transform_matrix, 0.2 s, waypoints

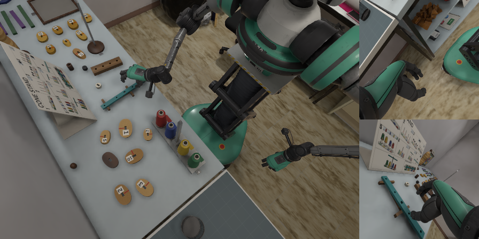R 469 -347 864, 16 -36 -92, 52 -76 38, 50, tips 15 14 125, 23 79 125, 7 80 125, -10 40 66, -22 39 59. L 118 364 716, -33 8 -94, -91 24 33, 30, tips 15 -24 124, 24 -69 125, 7 -69 126, -10 -40 66, -22 -39 59. Base. Camera 681 206 1698, -31 -28 -91, -78 62 7
right matrix: 0.840 0.519 0.155 0.469 0.538 -0.764 -0.356 -0.347 -0.066 0.382 -0.922 0.864; gripper: 0.050; thumb: 0.015 0.014 0.125; index: 0.023 0.079 0.125; middle: 0.007 0.080 0.125; ring: -0.010 0.040 0.066; little: -0.022 0.039 0.059
left matrix: -0.255 -0.910 -0.326 0.118 -0.967 0.244 0.075 0.364 0.011 0.334 -0.942 0.716; gripper: 0.030; thumb: 0.015 -0.024 0.124; index: 0.024 -0.069 0.125; middle: 0.007 -0.069 0.126; ring: -0.010 -0.040 0.066; little: -0.022 -0.039 0.059
base: 0.000 0.000 0.000

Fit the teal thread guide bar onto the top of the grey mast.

right matrix: 0.909 0.408 0.089 0.482 0.415 -0.865 -0.281 -0.354 -0.038 0.293 -0.955 0.855
left gripper: 0.031; middle: 0.007 -0.069 0.125
